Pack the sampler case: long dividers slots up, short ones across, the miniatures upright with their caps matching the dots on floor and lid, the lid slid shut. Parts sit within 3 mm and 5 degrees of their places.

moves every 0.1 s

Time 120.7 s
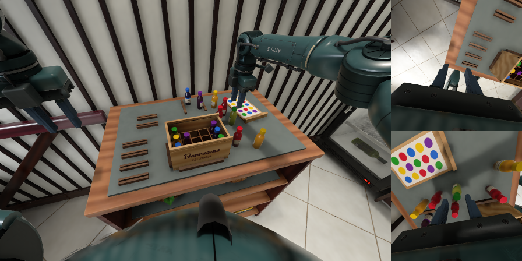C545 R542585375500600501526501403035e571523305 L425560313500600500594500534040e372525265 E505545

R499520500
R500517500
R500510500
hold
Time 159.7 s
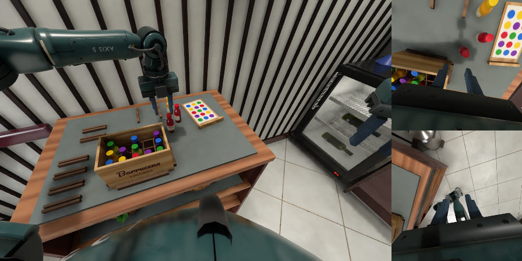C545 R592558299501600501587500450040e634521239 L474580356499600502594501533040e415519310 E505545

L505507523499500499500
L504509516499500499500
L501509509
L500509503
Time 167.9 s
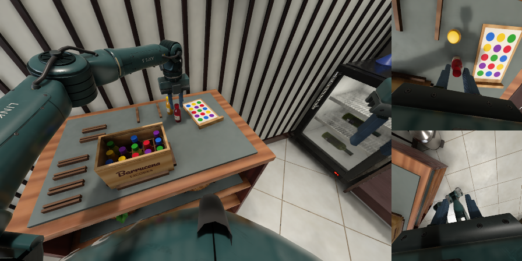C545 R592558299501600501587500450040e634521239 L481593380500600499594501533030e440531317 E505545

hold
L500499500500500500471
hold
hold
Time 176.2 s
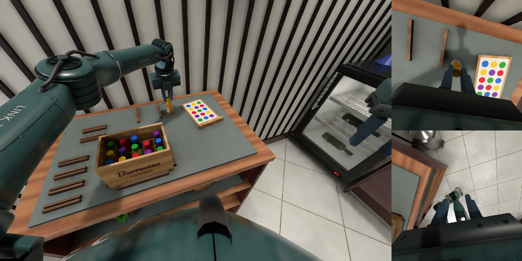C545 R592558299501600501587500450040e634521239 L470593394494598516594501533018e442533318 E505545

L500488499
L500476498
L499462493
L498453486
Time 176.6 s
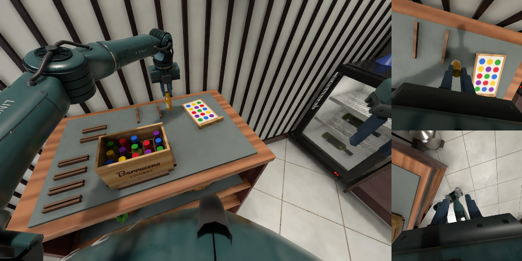C545 R592558299501600501587500450040e634521239 L470584393494598517594501533018e439527317 E505545

L495453475
L494459465
L492469456e458473483
L492479451
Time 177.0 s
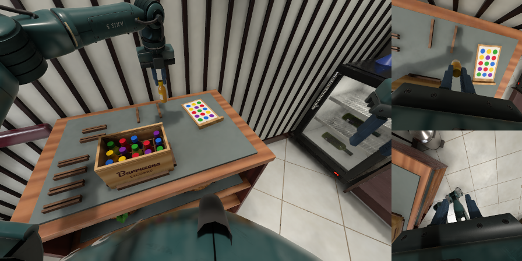C545 R592558299501600501587500450040e634521239 L467566379494598517594500533018e423515312 E505545

L491487447
L491493446
L491497448
L492499451
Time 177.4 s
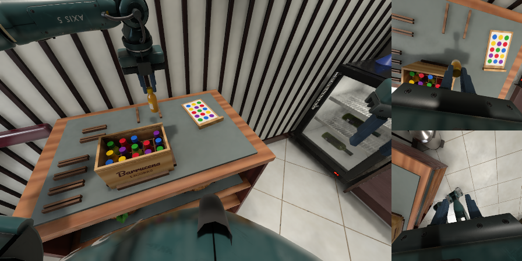C545 R592558299501600501587500450040e634521239 L463562356494598517594500533018e406511303 E505545

L493501456e477497482
L493501462e481497484
L495501469
L496501475
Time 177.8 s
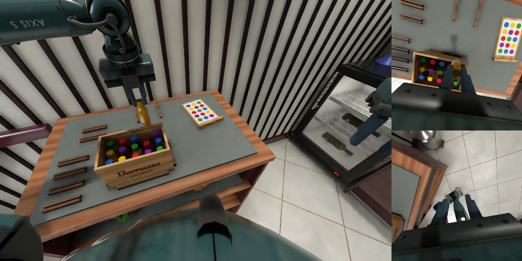C545 R592558299501600501587500450040e634521239 L461561341494598517594500533018e397510296 E505545

L497503484
L499503492
L500503497
hold
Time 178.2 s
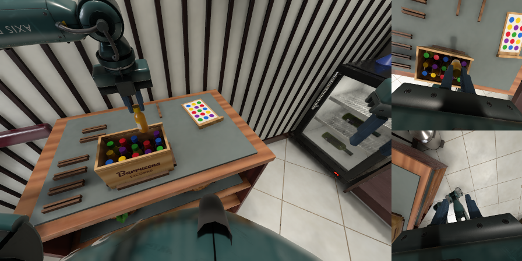C545 R592558299501600501587500450040e634521239 L460563335494598517594500533018e395511294 E505545

hold
hold
L499509500
L499520500
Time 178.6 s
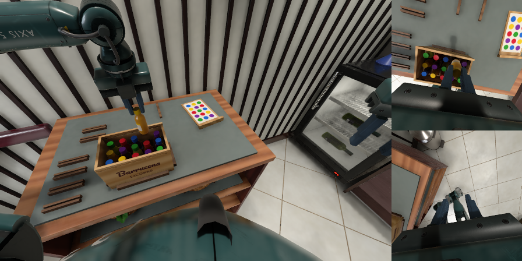C545 R592558299501600501587500450040e634521239 L459566334494598516594500534018e395511294 E505545

L498530500500499500500
L499534500
L500530500e500508503
L500524500
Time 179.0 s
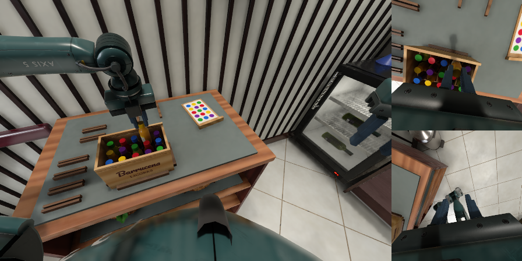C545 R592558299501600501587500450040e634521239 L459579334494598516594500534018e394516296 E505545

L500525501
L500528501
L500524500
L500518499
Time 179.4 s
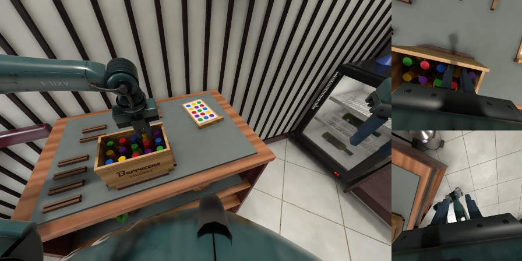C545 R592558299501600501587500450040e634521239 L459589334494599516594500534018e395520297 E505545

L500510500
L500504500500500500510
L500501500500500500506
hold
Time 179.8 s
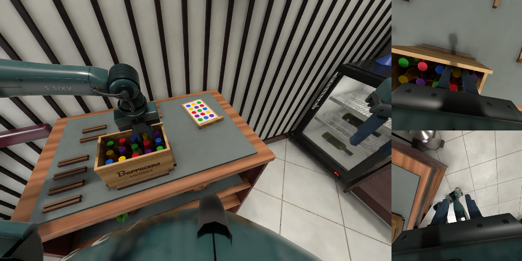C545 R592558299501600501587500450040e634521239 L459591334494598516594500534024e395522298 E505545

hold
hold
hold
R492500508500502500496 L500489500
R482500518501504499500 L500477500
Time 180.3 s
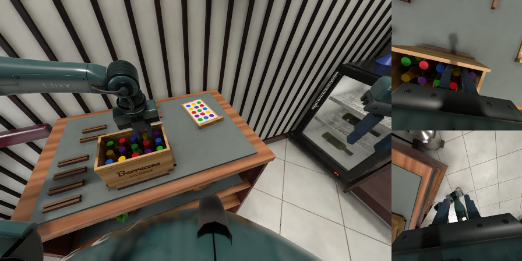C545 R589558301501600501585500448036e634520240 L459588334494598516594500534024e394521297 E505545

R473500529502506499500 L498465499
R466500536502507499500 L495456497499500500500e496482490
R463500539502508499500 L488453492498500499500e490483484
R461500540503508499500 L479457487497500499516e483489478
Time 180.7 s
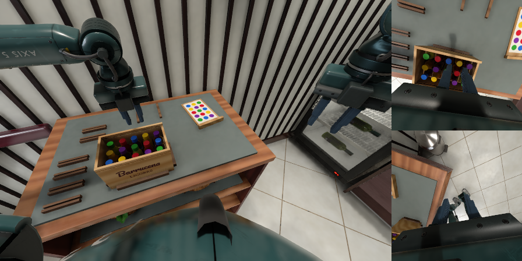C545 R577558315503600503580499440036e626508257 L457572333494599515594500534024e392515293 E505545

R461500540503508499500 L470467481495500499500
R462500540502508498500 L463476477494500498500
R462500540502509498500e460484539 L459485475494500498500
R461500540503509499500e458488536 L457492474494500498500
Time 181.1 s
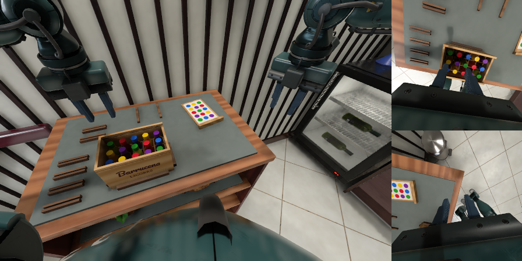C545 R560558332506600505572499431036e610500276 L442560323497600508594500534040e381517279 E505545

R462501540503508499500e456494535 L461498476494500498500
R463502541502508498500 L467500480495501499500
R463505540502508498500 L476501485496501500500
R463510539503508498500 L484501490497500500500
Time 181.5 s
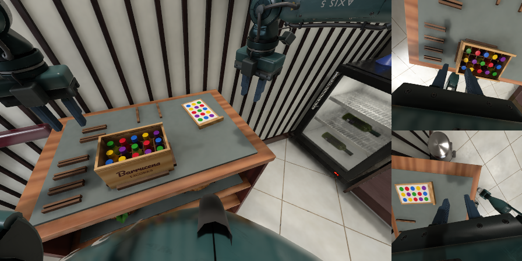C545 R541560351510599507562500421036e590500291 L427560314500600500594500533040e373524267 E505545

R465515539503508498500 L493500496
R467520538502508498500 L498500499
R470528535502507498500
R473534531502506498500
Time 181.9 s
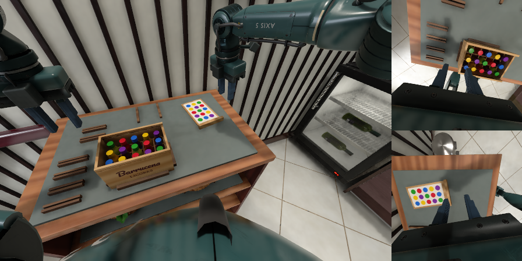C545 R527570367514599508553500415036e568509302 L425560313499600499594501534040e372525265 E505545

R478539524502505499500
R484542519501504499500
R491541513501502499500
R494537508501501499500
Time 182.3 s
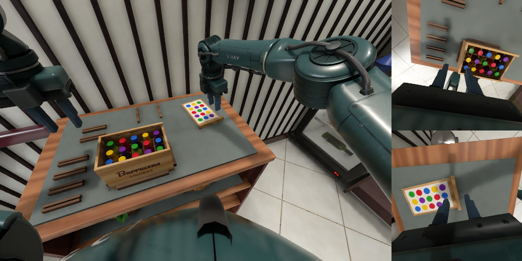C545 R520588374515599508548500413036e553523306 L425560313499600499594501534040e372525265 E505545

R498530504
R499524502
R501517501
R501512500
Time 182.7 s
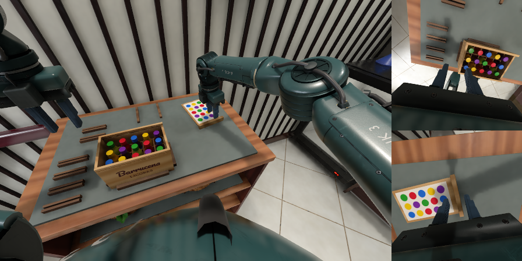C545 R520597375516598508548500412036e550530307 L425560313499600499594501534040e372525265 E505545

hold
R500502500
R500500500
hold
R500501500
R499506500
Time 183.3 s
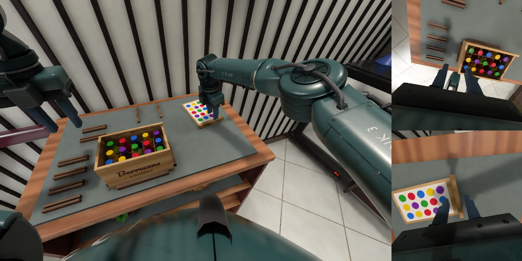C545 R520598375516598509548500412036e550531307 L425560313499600499594501534040e372525265 E505545

R498512499500500501488
R498516499
R499518500
R500516500
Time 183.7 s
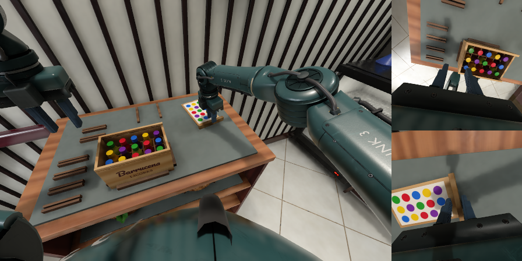C545 R519605374515599509548500412024e550535307 L425560313499600499594501534040e372525265 E505545

R500512500
hold
R500502500
R500500500
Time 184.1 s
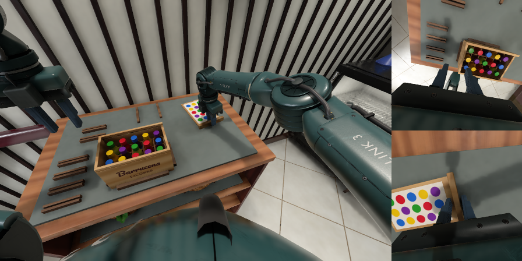C545 R519608374515599509548501412024e549537307 L425560313499600499594501534040e372525265 E505545

R500500500500500500476
hold
hold
hold
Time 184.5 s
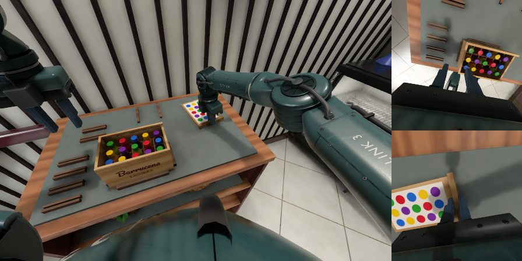C545 R519608374515599509548501412012e549537307 L425560313499600499594501534040e372525265 E505545

hold
hold
R500494500
R500483500
R500468499500498500500e506475499
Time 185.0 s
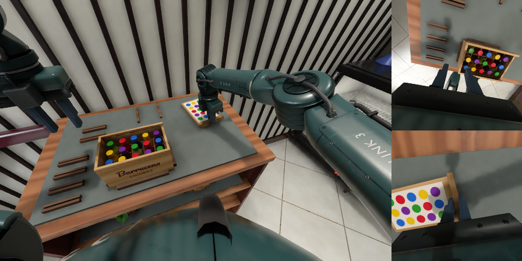C545 R519605374515599508548500412012e550535307 L425560313499600499594501534040e372525265 E505545

R501454497500495500500
R502452494500490500500
R503460491500485501500
R504470490500483500500
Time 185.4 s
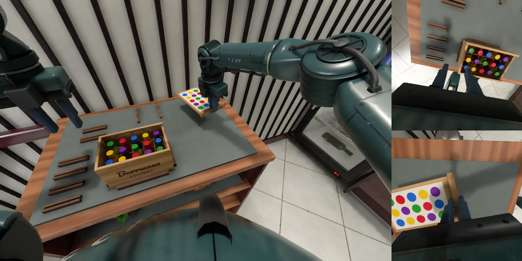C545 R520586372513599511561501420012e557521306 L425560313499600499594501534040e372525265 E505545

R504478489500482500500
R503486489500481500500
R503490489500481500500
R503493489500482500500
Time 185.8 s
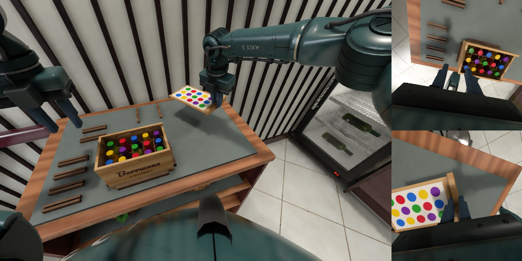C545 R521580368511598514578500438012e566514304 L425560313499600499594501534040e372525265 E505545

R503495489500482500500
R503496489500482500500
R503498489500482500500
R503499488500482500500
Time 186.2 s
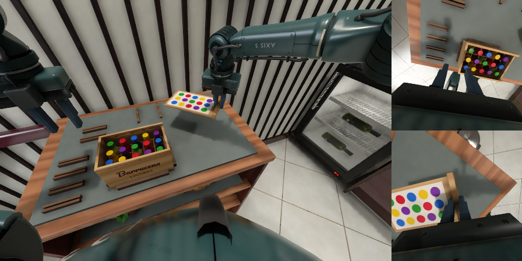C545 R523578362507598517594500465012e573511302 L425560313499600499594501534040e372525265 E505545

R503499488500482500500
R503499489499481501500
R504500489499481501500e514497495
R504501488500482500500e514497494
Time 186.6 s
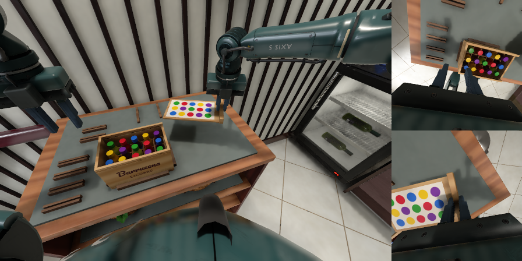C545 R525577357501599517600500493012e580510299 L425560313499600499594501534040e372525265 E505545

R503500488500482500500
R503499489500483500500
R502500490500485500500
R502501491500487500500
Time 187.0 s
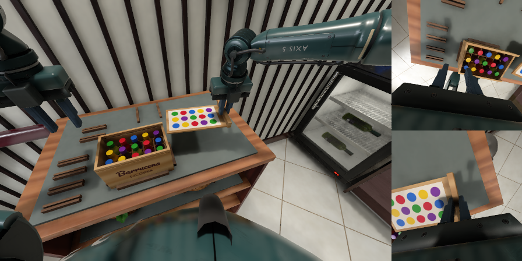C545 R526577352498598517598499519012e586510297 L425560313499600499594501534040e372525265 E505545

R502503493500489500500
R502505495500491501500
R501509496500494501500
R500510497500497500500
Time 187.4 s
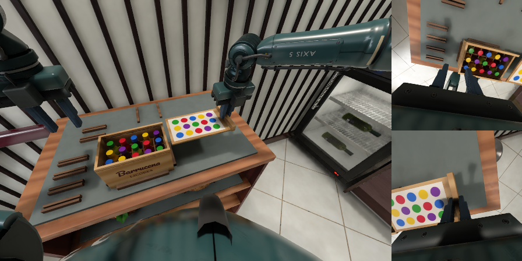C545 R527580350495598517595499533012e589511297 L425560313499600499594501534040e372525265 E505545

R500510499
R500507500500499500500
hold
hold
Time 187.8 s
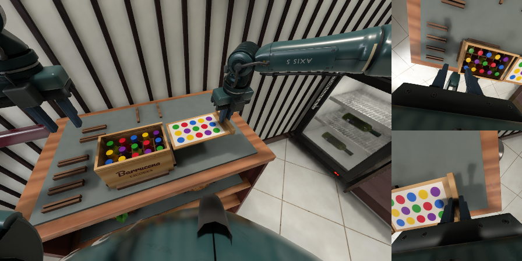C545 R527583349495598517594499534012e589513297 L425560313499600499594501534040e372525265 E505545

hold
R498498499
R496497499499500501500
R495498499
R496499499
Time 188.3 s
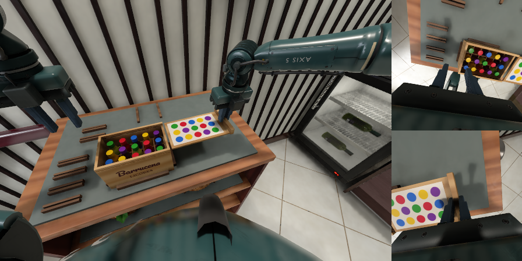C545 R525582349494599516594500534012e589513297 L425560313499600499594501534040e372525265 E505545

R496500498
R496500498
R496499499
R496499499
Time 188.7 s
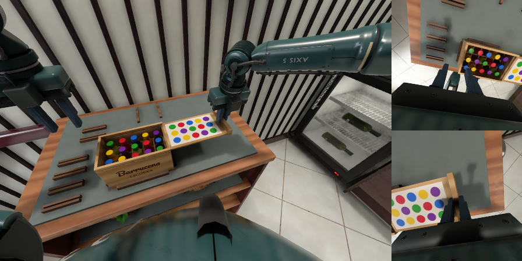C545 R524582349495598516594499534012e588513298 L425560313499600499594501534040e372525265 E505545

hold
hold
hold
R492500497
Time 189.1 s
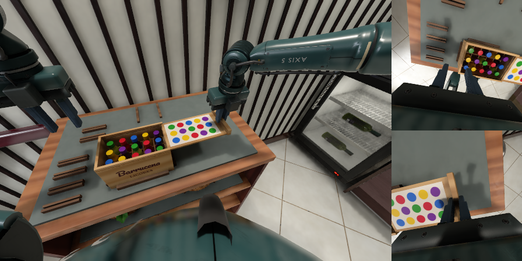C545 R523582348495598517594499534012e587512298 L425560313499600499594501534040e372525265 E505545

R484500494
R474500490e481494505
R467499488
R462499486
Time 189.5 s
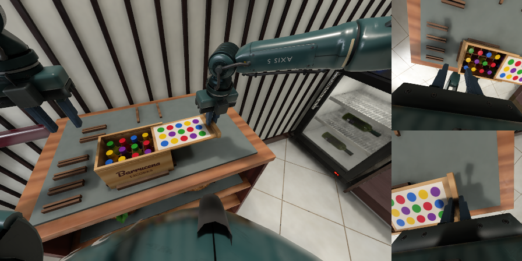C545 R513582345495598516594499534012e580511300 L425560313499600499594501534040e372525265 E505545

R460500486
R460500486
R460500486
R460500485
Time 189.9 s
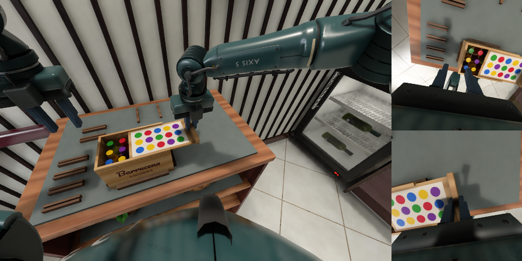C545 R495582338495599516594499534012e566511303 L425560313499600499594501534040e372525265 E505545

R461500486
R469500489
R477500492
R485500495
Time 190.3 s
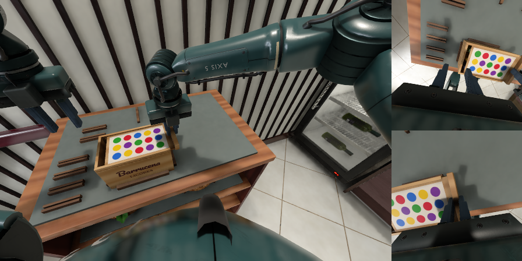C545 R481583333495599516594500534012e555511303 L425560313499600499594501534040e372525265 E505545

R490499497
R495499498
hold
hold
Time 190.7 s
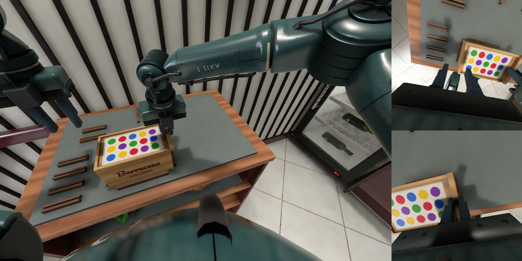C545 R479582332495599516594499534012e552511303 L425560313499600499594501534040e372525265 E505545

R499500500500500500514
hold
hold
hold
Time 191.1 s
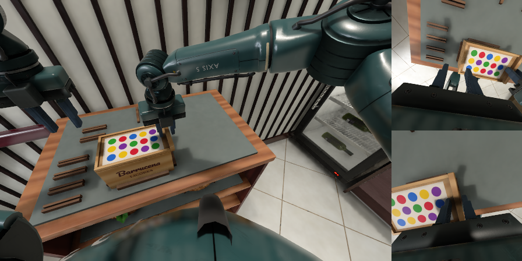C545 R478582332495599516594499534026e552512303 L425560313499600499594501534040e372525265 E505545

R501495500500500500534e500494498
R501484500
R505472497499500500540
R514463492498500500540
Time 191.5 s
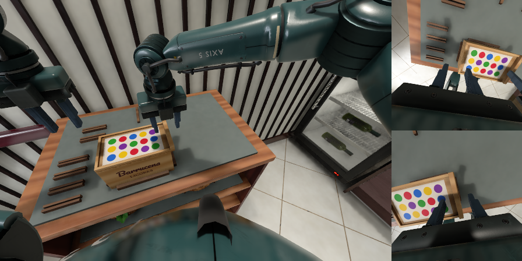C545 R480574331495599515594500534058e553508302 L425560313499600499594501534040e372525265 E505545

R525463486498500499532
R536471479497500498500
R541478476497500498500
R541482476496500499500e540485486
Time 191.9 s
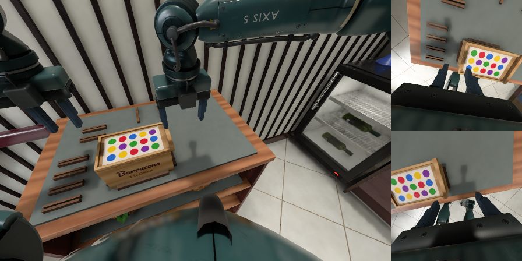C545 R495562322496599512594499534085e568500298 L425560313500600499594501534040e372525265 E505545

R535486479496500499500e533489487
R525490485
R514494491
R505498496499500499500
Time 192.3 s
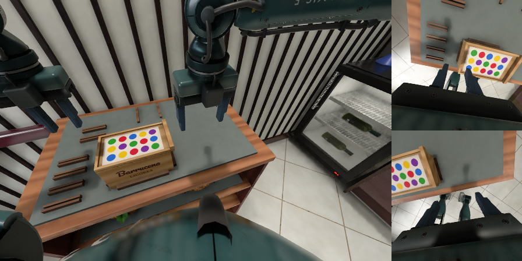C545 R505558317497600509594500534085e579496293 L425560313499600499594501534040e372525265 E505545

hold
hold
hold
hold
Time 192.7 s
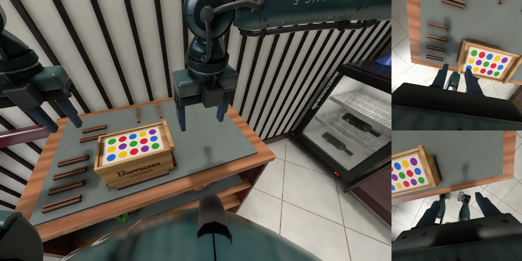C545 R505558317498600509594499534085e579496293 L425560313499600499594501534040e372525265 E505545

hold
hold
hold
hold
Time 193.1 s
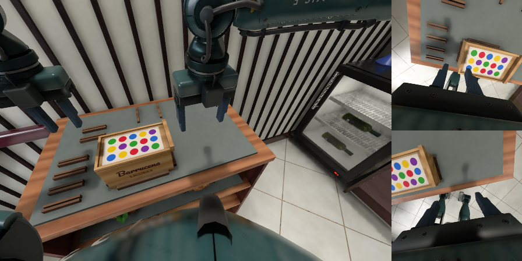C545 R505558317498600509594499534085e579496293 L425560313499600499594501534040e372525265 E505545

hold
hold
hold
hold
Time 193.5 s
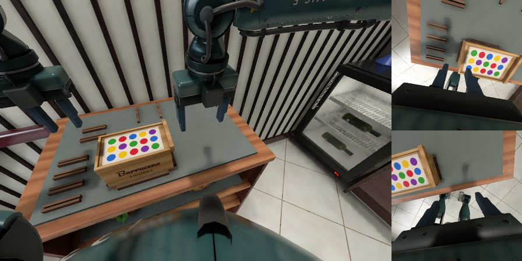C545 R505558317498600509594499534085e579496293 L425560313499600499594501534040e372525265 E505545

done
